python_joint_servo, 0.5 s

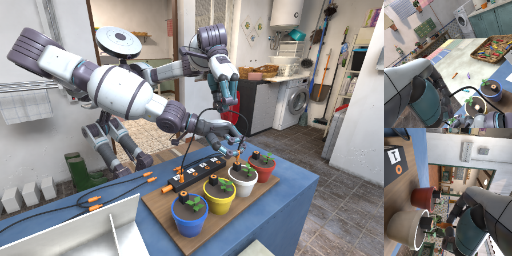R joints -21 141 38 90 149 13 -94, 1009 -232 150, 87 -19 -45, 28 95 16, 0, tips 24 44 132, 27 69 135, 9 56 78. L joints 140 -2 -82 49 84 -58 16, 953 -272 286, 14 -12 -98, -77 62 -18, 0, tips 24 -49 133, 28 -64 135, 9 -56 79. Torso joints 282. Base. Camera 1166 -744 455, -51 76 -39, 83 56 0
right.servo_j([-0.364, 2.459, 0.663, 1.578, 2.592, 0.229, -1.635])
right.gripper.move(0.000)
right.move_thumb(0.024, 0.044, 0.132)
right.move_index(0.027, 0.069, 0.135)
right.move_middle(0.009, 0.056, 0.078)
left.servo_j([2.441, -0.034, -1.430, 0.856, 1.466, -1.018, 0.276])
left.gripper.move(0.000)
left.move_thumb(0.024, -0.049, 0.133)
left.move_index(0.028, -0.064, 0.135)
left.move_middle(0.009, -0.056, 0.079)
torso.move(0.282)
base.move(0.000, 0.000, 0.000)

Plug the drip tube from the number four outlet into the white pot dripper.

right.servo_j([-0.385, 2.457, 0.670, 1.575, 2.574, 0.240, -1.630])
right.move_thumb(0.028, 0.064, 0.123)
right.move_index(0.031, 0.050, 0.124)
left.move_thumb(0.028, -0.070, 0.121)
left.move_index(0.032, -0.044, 0.121)
left.move_middle(0.009, -0.055, 0.079)
